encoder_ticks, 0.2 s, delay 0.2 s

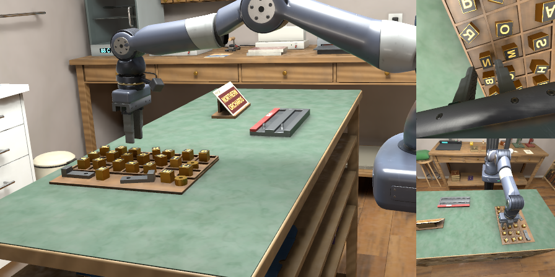R joints -7 76 20 0 81 0, 747 79 921, 5 0 -100, -11 99 0, 31. Torso joints 541. Base. Camera 13 1096 1243, 45 -86 -26, -89 -45 -6
1974,2917,2273,2047,2967,2053,31,541,0,0,2048

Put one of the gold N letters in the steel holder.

1973,2935,2271,2047,2951,2054,31,541,0,0,2048
